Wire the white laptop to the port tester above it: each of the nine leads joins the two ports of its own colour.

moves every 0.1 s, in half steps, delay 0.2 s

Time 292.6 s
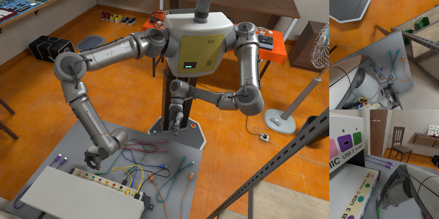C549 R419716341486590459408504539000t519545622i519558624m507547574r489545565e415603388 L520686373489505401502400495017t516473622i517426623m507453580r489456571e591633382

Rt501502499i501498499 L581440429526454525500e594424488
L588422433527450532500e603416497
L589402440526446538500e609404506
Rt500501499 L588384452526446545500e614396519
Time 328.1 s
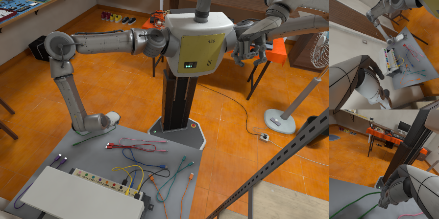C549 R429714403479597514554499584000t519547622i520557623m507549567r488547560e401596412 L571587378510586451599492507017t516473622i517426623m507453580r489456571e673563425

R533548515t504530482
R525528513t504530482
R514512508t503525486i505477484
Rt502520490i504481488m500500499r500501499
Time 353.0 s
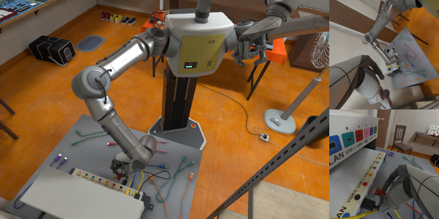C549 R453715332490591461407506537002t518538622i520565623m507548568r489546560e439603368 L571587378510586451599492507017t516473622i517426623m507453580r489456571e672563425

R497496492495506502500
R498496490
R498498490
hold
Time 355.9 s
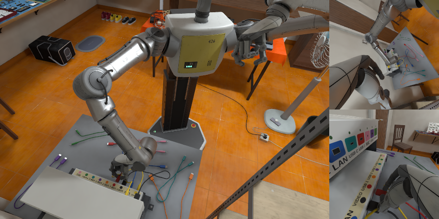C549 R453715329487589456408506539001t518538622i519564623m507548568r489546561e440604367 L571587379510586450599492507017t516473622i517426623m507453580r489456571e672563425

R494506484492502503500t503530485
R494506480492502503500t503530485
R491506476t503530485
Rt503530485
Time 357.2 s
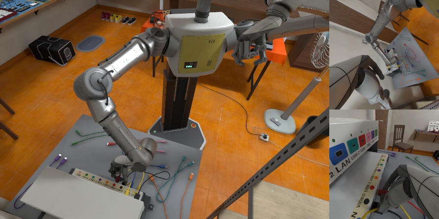C549 R452715327486588454408507540001t518539621i519564623m507548568r489546561e440604367 L571587378510586450599492507017t516473622i517426623m507453580r489456571e672563425

Rt500501499i501497498m500499509r500499506
Rt499493501i496505500m500501509r500497508
R502500501t498492501i491506500m500500507r500498507
R505502513504498502500t498492501i495505500m500499504r500499505
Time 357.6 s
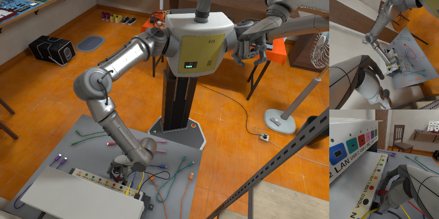C549 R452715327486588454408507540002t518538621i523565623m507547574r489545565e440604367 L571587378510586450599492507017t516473622i517426623m507453580r489456571e672563425

R507502523507496503500t499492502i499502501m500500502
R508502530510496502500t499493502m499500501
R508502526507496503500t499494502i500499500
R504502515504498502500
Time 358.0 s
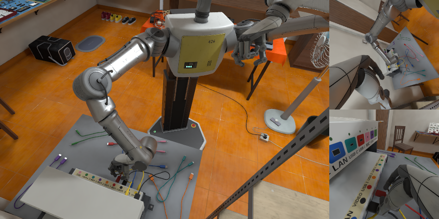C549 R452715329486589456408505538011t517532621i518571624m507547580r489543571e440604367 L571587378510586451599492507017t516473622i517426623m507453580r489456571e672563425

hold
Rt500500501
hold
Rt500502500
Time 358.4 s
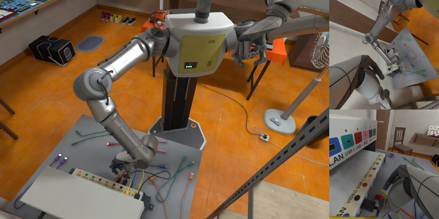C549 R453715332486590458407503537014t516528623i518570624m506547580r489543571e440604367 L571587378510586451599492507017t516473622i517426623m507453580r489456571e672563425

hold
Rt500503499
hold
R498496504
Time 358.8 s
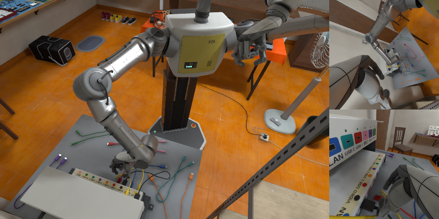C549 R453715332486590458407503537013t516529623i518570624m506547580r489543571e440604367 L571587378510586451599492507017t516473622i517426623m507453580r489456571e672563425

R496486509t501505499i501496499r500500499
R494474517t500502500i500498500r500500499
R497466530503504499500t500504499i500496499e492474507
R505466542507510499500t500499500i500501500r500500501
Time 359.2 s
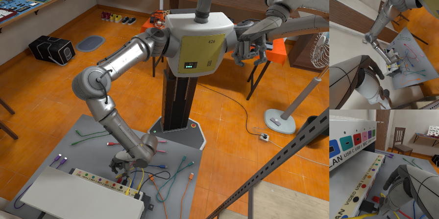C549 R453714333486590458407503537009t517533622i518569624m506547580r489544571e439603368 L571587378510586451599492507017t516473622i517426623m507453580r489456571e672563425

R521478556512520497500t500499500i500501500
R532492565518528495500
R538498570520532494500
R538500566519530491500
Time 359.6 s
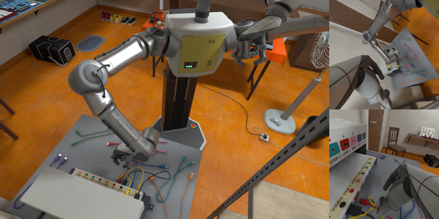C549 R455709342484592465411503546009t517533622i518569624m506547580r489543572e437598369 L571587378510586450599492507017t516473622i517426623m507453580r489456571e672563425

R530502554517524492500
R520500538511518494500
R512500523
hold
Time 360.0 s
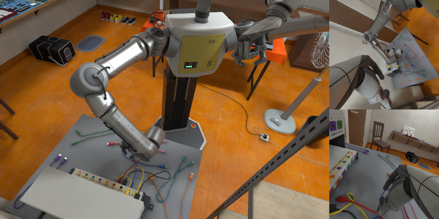C549 R461709355484597480422500562009t517533622i518569624m506547580r489543572e438601369 L571587378510586451599492507017t516473622i517426623m507453580r489456571e672563425

hold
R501500498
R507510484500492500500
R515520467500486500500
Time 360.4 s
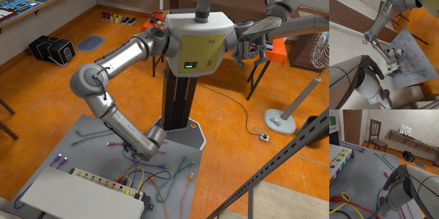C549 R462709357484597481423500564009t517533622i518569624m506547580r489543572e437601369 L571587378510586451599492507017t516473622i517426623m507453580r489456571e672563425

R521534459500482500500
R521540459500482500500
R513540475498488499500
R505530494
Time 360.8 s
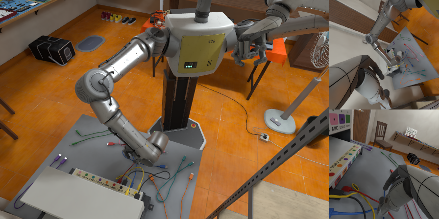C549 R465715350486597481418499557009t517533622i518569624m506547580r489543572e442605366 L571587378510586451599492507017t516473622i517426623m507453580r489456571e672563425

R501516503
hold
hold
hold
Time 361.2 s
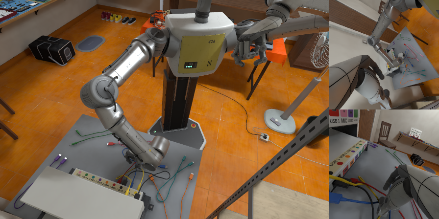C549 R466720347487597479416500554009t517533622i518569624m506547580r489543572e445609364 L571587378510586451599492507017t516473622i517426623m507453580r489456571e672563425

R499502502t500502500i500498500
R499504502t501505500i500495500
hold
Rt501505500i501495500
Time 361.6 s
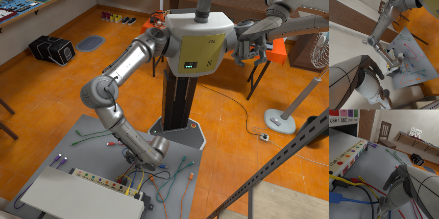C549 R466721347487597479416500554008t517534622i518568624m506547580r489543572e445610364 L571587378510586451599492507017t516473622i517426623m507453580r489456571e672563425

Rt501505500i501495500
Rt501505500i501495500
Rt501505500i500495500
R501496503t501505500i500495500
